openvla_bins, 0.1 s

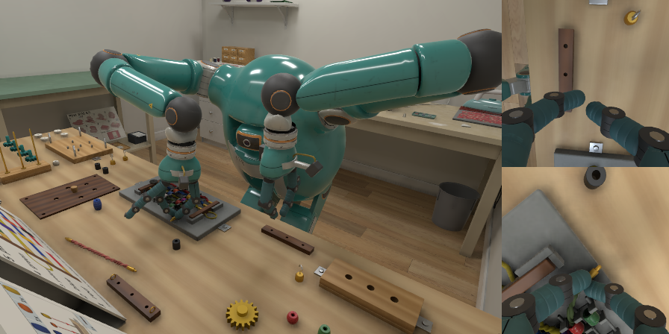R -170 108 720, -15 91 38, -93 0 -37, 41, tips 0 -4 142, 12 103 128, -12 6 144. L 52 87 634, -1 88 47, -61 37 -70, 48, tips 0 9 145, 12 -9 146, -12 -103 128. Base. Camera 434, 4 -91 -42

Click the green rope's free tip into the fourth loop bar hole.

128 128 128 128 128 128 53 128 128 127 128 128 128 128 128 128 128 128 128 128 128 128 98 128 128 128 128 128 128 128 128 128 128 128 128
